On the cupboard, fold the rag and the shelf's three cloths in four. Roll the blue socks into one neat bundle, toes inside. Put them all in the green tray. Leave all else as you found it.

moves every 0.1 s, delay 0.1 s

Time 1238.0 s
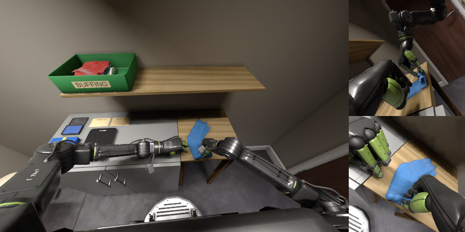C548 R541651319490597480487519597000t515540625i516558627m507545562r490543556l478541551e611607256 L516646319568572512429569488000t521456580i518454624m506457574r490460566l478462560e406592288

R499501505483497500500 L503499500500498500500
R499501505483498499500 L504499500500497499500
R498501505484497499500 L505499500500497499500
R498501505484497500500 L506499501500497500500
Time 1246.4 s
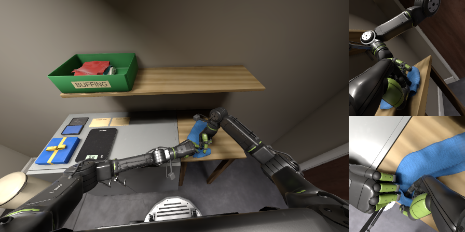C548 R541651324489562422484576563012t515528624i515567625m507543574r490541565l478540559e593608283 L532656321565573523432569476000t521456580i517451625m506457574r490460566l478462560e420611278

R499498498t500498500l501499501
Ri500500499 Li500503499
Ri500498500 Li501504499
hold
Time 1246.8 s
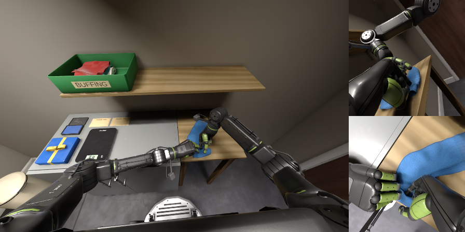C548 R541651323489562422484576562017t515525625i515571625m507543574r490540566l479539560e593608283 L532656322565573523432569476000t521456580i517451625m506457574r490460566l478462560e420611278

Ri500498501
Li500503499
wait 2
R499498502
R500498505501500500500
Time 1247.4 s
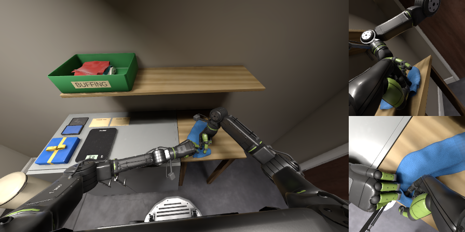C548 R541651324489562422484576562016t515525625i515569626m507543574r490540566l479539560e593608283 L532656322565573523432569476000t521456580i517452625m506457574r490460566l478462560e420611278

R500497508503500500500
R500496510504500500500
R500495508504500500500
R500495506504500500500t500499500i500501500
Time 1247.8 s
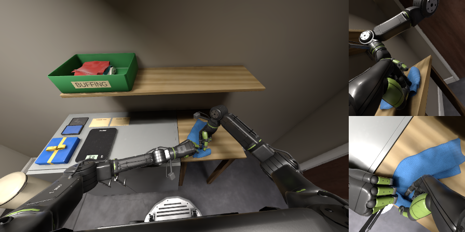C548 R541650328489565424484574565016t515525625i515569626m507543574r490540566l479539560e593607284 L532656322565573523432569476000t521456580i517452625m506457574r490460566l478462560e420611278

R501496503505501500500
R502496499506501501500t500498500i500502500
R502495496508501501500
R502494496510502501500t500498500i500502500
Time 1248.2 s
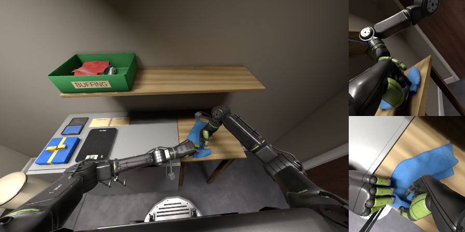C548 R542649329488569429484569570018t515524625i515570626m507543574r490540566l479539560e595606283 L532656321565573523432569476000t521456580i517452625m506457574r490460566l478462560e420611278

R502494495511503501500
R502495494512504501500t500498500i500502500
R501494493513504502500
R501494493513503502500t500498500i500502500
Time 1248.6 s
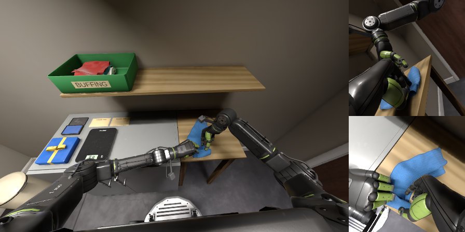C548 R543647328484582445487554583021t515522625i515572626m507543574r490540566l479539560e601607276 L532656322565573523432569476000t521456580i517452625m506457574r490460566l478462560e420611278

R502495493514503501500
R501496492514504501500t501497500i500502500
R500496492514503502500
R500497492514503502500t500497500i500503500
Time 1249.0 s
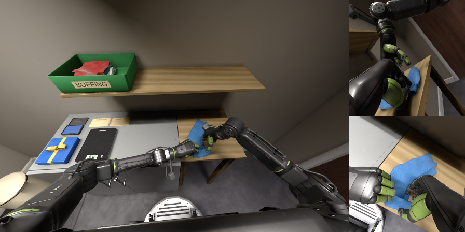C548 R543646326480590462490537592024t515520625i515574626m507543574r490540566l479539560e608606266 L532656322565573523432569476000t521456580i517452625m506457574r490460566l478462560e420611279

R500498491514503501500
R499499489515502500500t500497500i500503500
R499498488516502500500t500497500i500503500
R499498487516502499500t500497500
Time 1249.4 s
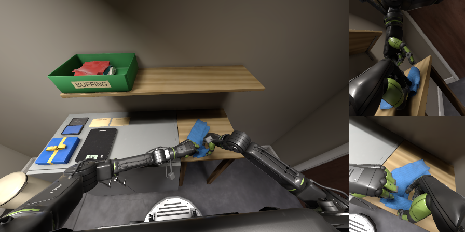C548 R544646323478597487494512599029t515516625i515578626m507543574r490540566l479539560e612605255 L532656322565573523432569476000t521456580i517452625m506457574r490460566l478462560e420611279

R498499486517502499500t500497500i500503500
R498499486517502499500t500496500i500504500
R498499486517502498500
R498500488517502498500t500496500i500504500
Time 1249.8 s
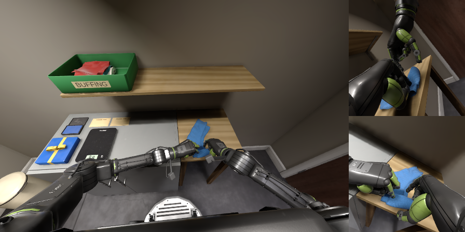C548 R543646319479597509497490599034t515513625i515581626m507543574r490540566l479539560e614606241 L532656322565573523432569476000t521456580i517452625m506457574r490460566l478462560e420611279

R498500490517502499500t500497500e490505463
R498499492517502499500t500496500i500503500e487505464
R498501494517502499500
R498505495517501499500t500497500i500502500
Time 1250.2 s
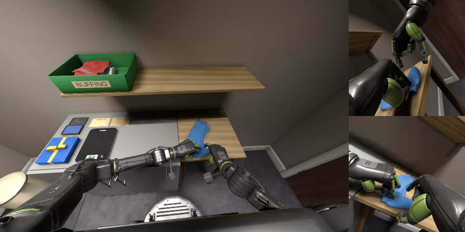C548 R543645316482591537499462592041t515508625i515586626m507543574r490540566l479539560e610608225 L532656322565573523432569476000t521456580i517452625m506457574r490460566l478462560e420611279

R498508496518501499500
R498510496518501499500t500498500i500503500e451511453
R498509497516501499500e442511457
R498513496510501498500e453507472
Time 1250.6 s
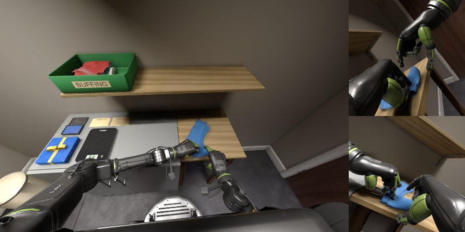C548 R543649315483578560500439579045t515505625i515589626m507543574r490540566l479539560e594612206 L532656322565573523432569476000t521456580i517452625m506457574r490460566l478462560e420611279

R499515496508501498500t500498500i500501500e495501499
R499512498510500499500e523499517 Li500503499
R499510499513499500500t500497500i500502500e525501522
R499509499511500500500
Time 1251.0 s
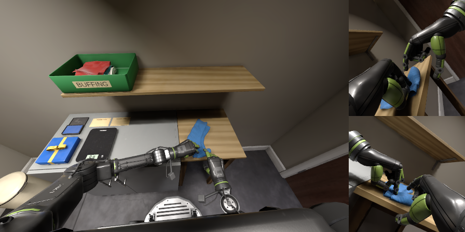C548 R543654314486568571499428569048t515503625i515590626m507543574r490540566l479539560e589613202 L533656322565573523432569476000t521456580i517453624m506457574r490460566l478462560e421611279

R498506499507500500500
R498503499504500500500
hold
Li500501500
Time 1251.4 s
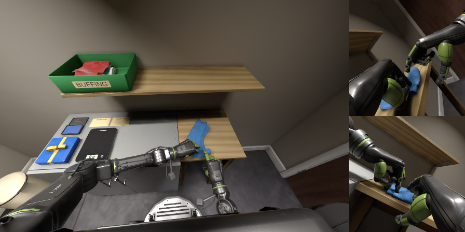C548 R542657314485561578499421561050t515502625i515591626m507543574r490540566l479539560e593614208 L532656322565573523432569476000t521456580i517453624m506457574r490460566l478462560e420611279

hold
hold
R500501500
R499503500
R499505500
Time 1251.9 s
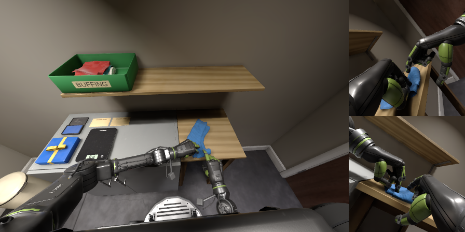C548 R542657314485561578499421562050t515502625i515591626m507543574r490540566l479539560e593615208 L532656322565573523432569476000t521456580i517453624m506457574r490460566l478462560e420611279

R499505500 Li499500500
R499503500
R499501499
hold
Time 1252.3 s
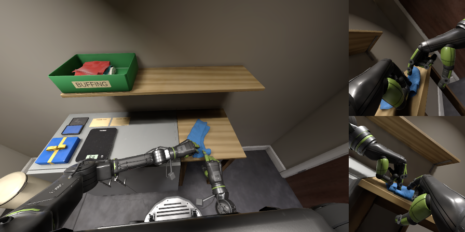C548 R542659314485561578499421561050t515502625i515591626m507543574r490540566l479539560e592615209 L532656322565573523432569476000t521456580i517452625m506457574r490460566l478462560e420611279

hold
Li500501500
hold
R500500500
R500501500
R499501500
hold
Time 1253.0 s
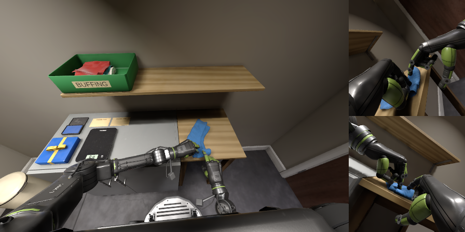C548 R542660314485561578499421561050t515502625i515591626m507543574r490540566l479539560e592615210 L532656322565573523432569476000t521456580i517452625m506457574r490460566l478462560e420611279

R499500500
R500501500
R500501499
R500501499
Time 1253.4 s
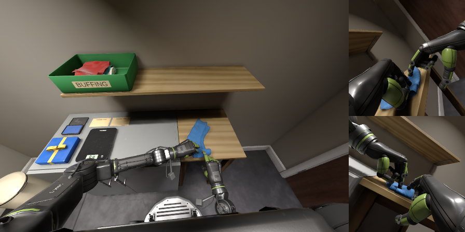C548 R542660314485561578499421561050t515502625i515591626m507543574r490540566l479539560e592616210 L532656322565573523432569476000t521456580i517452625m506457574r490460566l478462560e420611279

hold
R499500500
R499501500
hold
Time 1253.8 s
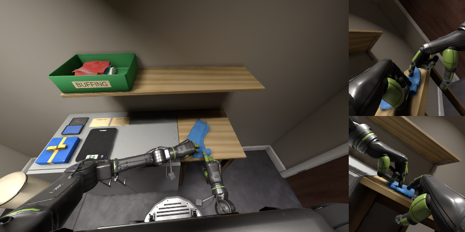C548 R542661314485561578499421561050t515502625i515591626m507543574r490540566l479539560e592616210 L532656322565573523432569476000t521456580i517452625m506457574r490460566l478462560e420611279

hold
R500500500
R500501500
R499501499
R499501499
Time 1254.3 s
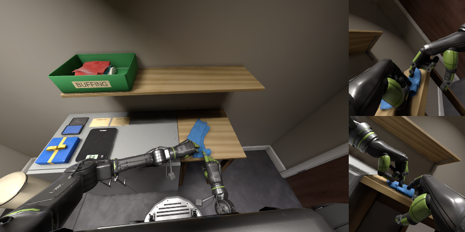C548 R542661314485561578499421561050t515502625i515592626m507543574r490540566l479539560e592616210 L532656322565573523432569476000t521456580i517452625m506457574r490460566l478462560e420611279

hold
R500500500
R500501500i500500499
R499501500
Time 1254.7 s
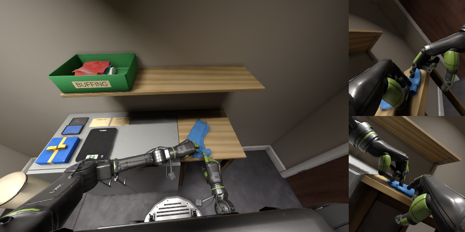C548 R542662314485561578499421561051t515502625i515592626m507543574r490540566l479539560e592616211 L532656322565573523432569476000t521456580i517452625m506457574r490460566l478462560e420611279

R499501500
hold
hold
R499501499
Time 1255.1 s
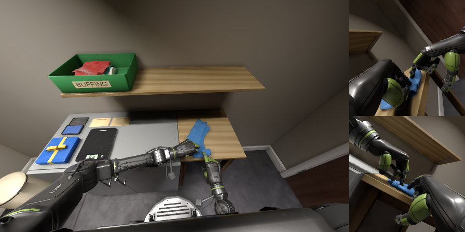C548 R542663314485561578499421561051t515502625i515593625m507543574r490540566l479539560e592616211 L532656322565573523432569476000t521456580i517452625m506457574r490460566l478462560e420611279

Ri500499501
R500501500i500498501
R500501500
hold
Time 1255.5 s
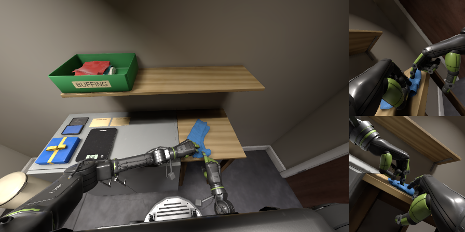C548 R542663314485561578499421561051t515502625i515593625m507543574r490540566l479539560e592616211 L532656322565573523432569476000t521456580i517452625m506457574r490460566l478462560e420611279

R499501500 Li500502499
Ri501497500
R500501500
R500499500 Li500502499
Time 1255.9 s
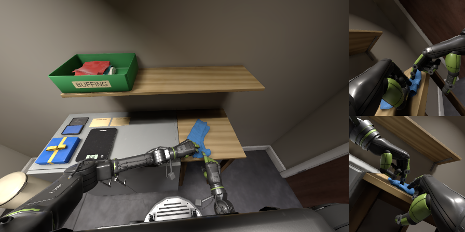C548 R542664314485561578499421561051t515502625i515593625m507543574r490540566l479539560e592617212 L532656322565573523432569476000t521456580i517452624m506457574r490460566l478462560e420611279

hold
Ri500496501
R499500499 Li500503499
Li501504498
Li501505498
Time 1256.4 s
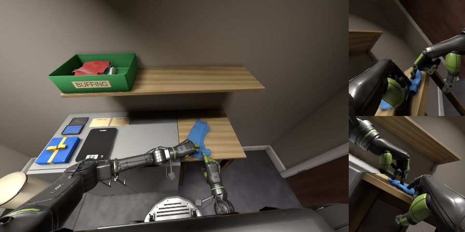C548 R542663314485561578499421561051t515502625i515592625m507543574r490540566l479539560e592616212 L532656322565573523432569476000t521456580i517452624m506457574r490460566l478462560e420611279

Li501506498
Li501506498
L498496500i501507497
L497491499i501507497
Ri500496500 L497487499i501507497
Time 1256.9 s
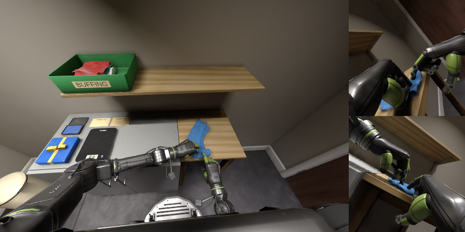C548 R542664314485561578499421561051t515502625i515592626m507543574r490540566l479539560e592616211 L532655322565573523432569476000t521456580i518456623m506457574r490460566l478462560e420611279

L496485499i501505498
Rt500501500i500497500 L494486500500500500500i499497501
R500500499502500500500t500506500i500493501m500500499r500500499l500501498 L492489500
R500500499504500500500t500503499i500496500m499500501r499500500l500501500 L490492500i499496502
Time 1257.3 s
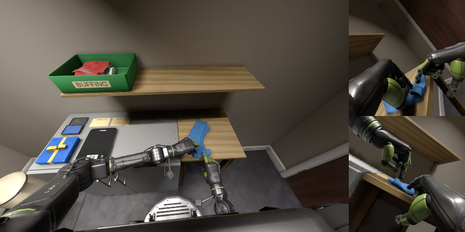C548 R542664314485561578499421561050t515502625i515592625m507543574r490540566l479539560e592616211 L530650322564573523431568476000t521456580i519460621m506457574r490460566l478462560e417609279

R499501499505499500500t500499500i500497500 L488494500i499496502
R499501498507499500500t500503500i500492500m500500499r500500499l500500499 L487494499i499496502
R500500498508500501500i500494500m500501500r500500501l500499500 L487495499i499497501
R500500498506500501500i500494500r500500501 L489496499
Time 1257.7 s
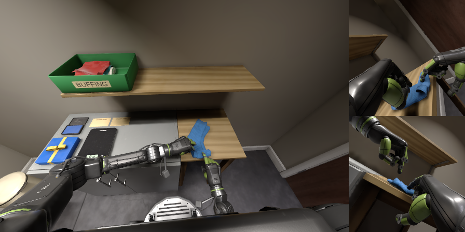C548 R542664314485555582499417556048t515504625i515591625m506543574r490540566l479540559e593617214 L526647322564573524431569476000t521456580i518455624m506457574r490460566l478462560e412607279

R499500498505500500500t500501500i500497500m500500501r500500501 L492497499
R500500497504500500500t500505500i501492500m500500499r500500498l500501499 L496498500
R500499497503500500500t500501500i501497501m500499500r500501500l501500500 L498499500
R500499498t500505500i501492500m500500499r500500499l501500499
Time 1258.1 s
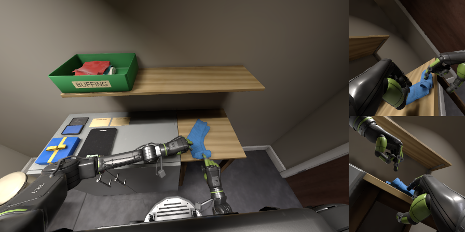C548 R542664313485547587500412547040t515509625i515586625m506544574r490540566l478539559e592618216 L522646322565573524431569476000t521456580i517453624m506457574r490460566l478462560e409605279

R500498498501500500500t500499500i500498500m500500501r500500501l500500501
R500498497t500504500i500494500m500500499r500500499l500501500
R500498497m500500501r500500501l500500501
R499497497501500500500i500495500
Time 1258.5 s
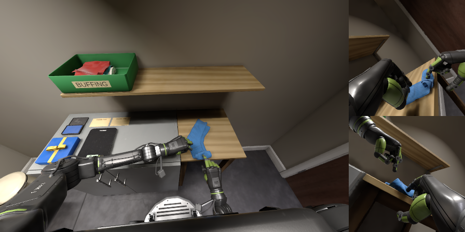C548 R542663312485545588499411546036t515512625i515583625m506544574r490540566l478539559e593618216 L522646322564573523431569476000t521456580i517453624m506457574r490460566l478462560e409605279

R500497497t500499500i500499500
R500498498502500500500t500505499i500494499m500500499r500500499l500500499
R500498498t500504500i500495500m501500500r500500499l501500500
R500498498502500500500t500504500i500495500m501500500r500501500
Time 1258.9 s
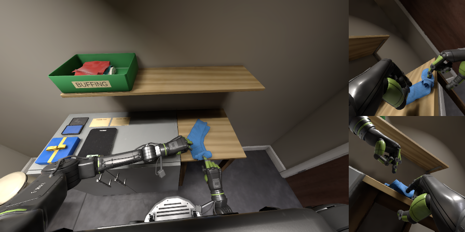C548 R542662311485543589499410544030t515515624i515578625m506544574r490540566l478539559e593618216 L522646322564573523431569476000t521456580i517453624m506457574r490460566l478462560e409605279

R500498499502500500500t500502500m500500501r500500501
R500498499503500500500t500507499i500493499m499500498r500500498l500500498
R499498499503500500500t500501500i500498500m499500500r500499500l499500500
R499498499502500500500t500505499i500494499m500500499r500500499l500500499
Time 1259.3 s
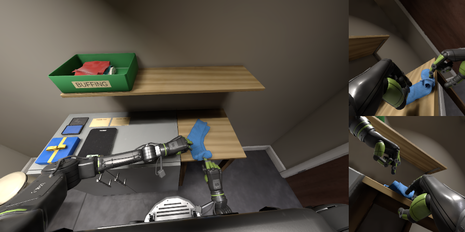C548 R542662311484540590499409541022t515521624i515572625m506544574r490540566l479539559e593618216 L522646322564573523431569476000t521456580i517453624m506457574r490460566l478462560e409605279

R500497499502500500500t500500501i500499500m500500501r500500501l500500501
R500497498503500500500t500505499i500495499m500500499r500501499l501500500
R500497498503500500500t500499500i500501500m500500501r500500501l500500501
R500497499503500500500t500504499i500496499m500500499r500500499l500500499
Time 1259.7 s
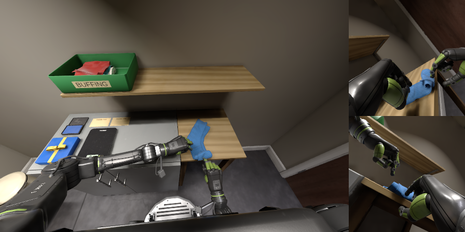C548 R543661310485537592499407538017t515524624i515568625m506543573r490540565l479539559e592618217 L522646322564573523431569476000t521456580i517453624m506457574r490460566l478462560e409605279

R500498499t500502501i500498501m500500501r500500501l500500501
R499499499501500500500i500499501
Rt500499501i500502501
R500499499t500505499i500495499m500501500r500500499l501500499
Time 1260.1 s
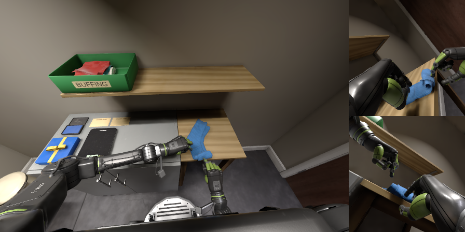C548 R542660310484534593499406535013t515527624i515567625m506543574r490540566l478539560e592619217 L522646322564573523431569476000t521456580i517453624m506457574r490460566l478462560e409605279

Rt500501500i500499500m500500501r499500500l501500500
Rt500505499i500496499m500500499r500500499l500500499
R500499500t500503500i500497500m500500501r500500501l500500501
R500497500t500504500
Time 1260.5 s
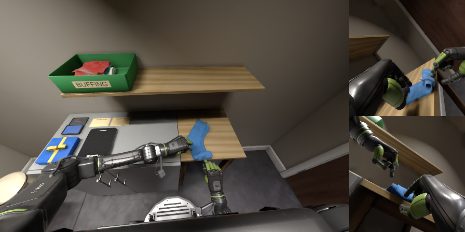C548 R543660310484534593500406535010t515529624i516565625m506543574r490540566l479539559e592619217 L522646322564573523431569476000t521456580i517453624m506457574r490460566l478462560e409605279

R499495501i500498501m500500501
Rt500503500i500497500
Rt499503500i500496500
R500499499t499503500i500495500
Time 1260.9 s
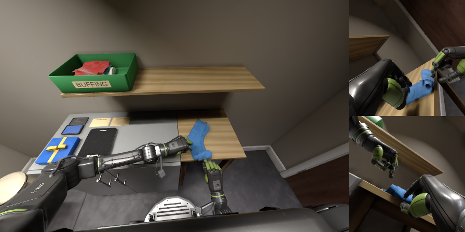C548 R542659310484534593499406535004t515533624i516561625m506543575r490540566l479539560e593618217 L522646322564573523431569476000t521456580i517453624m506457574r490460566l478462560e409605279

Rt500503500i501496500
Rt500504500i500495500
Rt500504500i500495500
Rt500504500i501495500
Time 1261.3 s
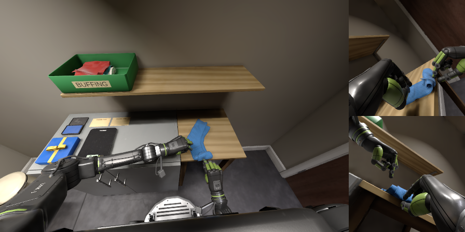C548 R543659310484534593499406535000t515537624i516556626m506543575r490540566l479539560e593618217 L522646322564573523431569476000t521456580i517453624m506457574r490460566l478462560e409605279

Rt500504500i501494499
Rt500504500i501494498
Rt500505500
Rt500507500
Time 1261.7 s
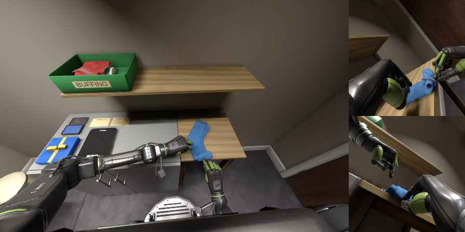C548 R543659310484534593499406535000t515540625i517552626m506543575r490540566l479539560e593618217 L522646322564573523431569476000t521456580i517453624m506457574r490460566l478462560e409605279

hold
hold
hold
Rt500506498i500498499
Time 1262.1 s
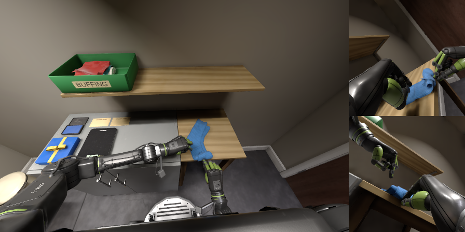C548 R542659310484534593499406535000t514542626i516554626m506544574r490540567l479539560e593618217 L522646322564573523431569476000t521456580i517453624m506457574r490460566l478462560e409605279

Rt501511497i501494498m500500499r500500499l500500499
Rt502514495i502489496m500500497r500500497l501500497
Rt502516495i503485495
Rt502515495m500500497r500500497l501500497
Rm500500497r500500497l501500497
Rm500500497r500500497
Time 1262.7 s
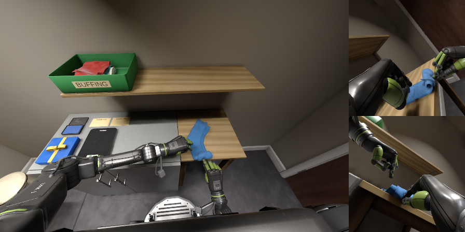C548 R542659310484534593499406535000t515545625i518554626m506544571r490540563l479539557e593618217 L522646322564573523431569476000t521456580i517453624m506457574r490460566l478462560e409605279

Rm500500497r500500497l500500498
Rm500500497r500500497l500500498
Rm500500497l500501498
Rm500500497r500501498l500501498
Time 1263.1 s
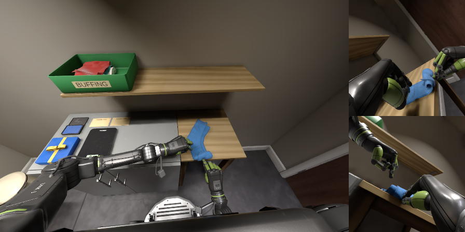C548 R542659310484534593499406535000t515545625i518554627m506544568r490540560l479539554e593618217 L522646322564573523431569476000t521456580i517453624m506457574r490460566l478462560e409605279

Rm500500497r500501498
Rm500500497l500501499
Rm500500497r499501499l500501499
Rl500501499
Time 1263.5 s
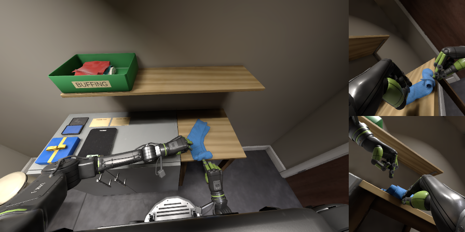C548 R542659310484534593499406535000t515545625i518554627m506545565r490541557l479540552e593618217 L522646322564573523431569476000t521456580i517453624m506457574r490460566l478462560e409605279

Rr500502499l500501499
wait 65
Rt501511496i500487495m500500501r499500501l500499501
R499498499499500500500t500499499i499496498m500500502r500499504l501499503
Rt500493500i499500499m500497507r500498508l501498507
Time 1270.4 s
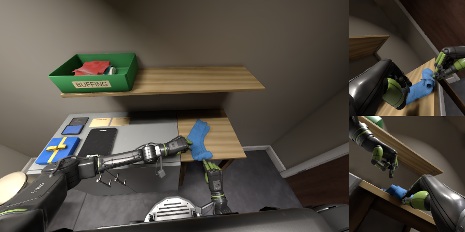C548 R542659310484535593499406535000t514544625i517554626m506545564r490542557l478541551e593618217 L522646322564573523431569476000t521456580i517453624m506457574r490460566l478462560e409605279

R500498499498500500500t501488499i499509500m500499509r500499505l500499505
R500498500t501495499i500504500
R499498500498500500500t501491500i499509500m500501504r500500502l500500502
R499497500497500500500t500495500i499504500r500499503
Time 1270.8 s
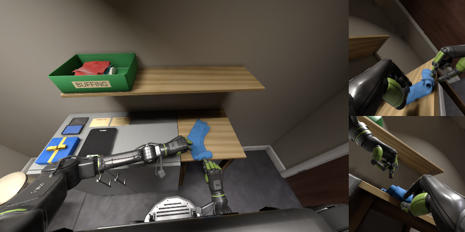C548 R542658310484537592500407537001t515535624i516559626m506544573r490541563l478540557e593618216 L522646322564573523431569476000t521456580i517453624m506457574r490460566l478462560e409605279

R500497500496500500500t500493500i499507500r500500502
R500497501496500500500r500500501l501500501e500497494
R500498501496500499500t500494500i500506500r500500501
R499498501496500499500
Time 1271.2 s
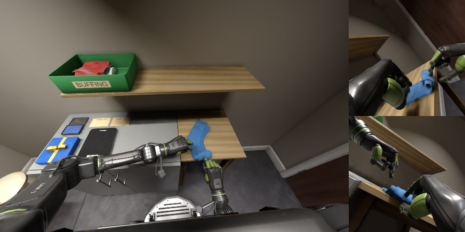C548 R542658311484542589500410543012t515528624i515566626m506544574r490540565l479540559e594616214 L522646322564573523431569476000t521456580i517453624m506457574r490460566l478462560e409605279

R499499502496500500500t500495500i500505500
R499499502496500500500t500496500i500504500
R500500502496500500500t500495500i499505500
R499501503496500500500t500496500i499504500
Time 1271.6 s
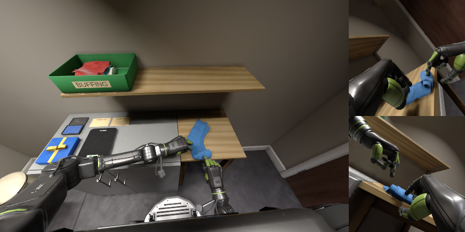C548 R542658311485548586499413549021t515522624i515572626m506544574r490540566l479539559e594616213 L522646322564573523431569476000t521456580i517453624m506457574r490460566l478462560e409605279

R499501502496500500500t500495500i500504500
R500500501t500497500
R500499501499500500500
hold
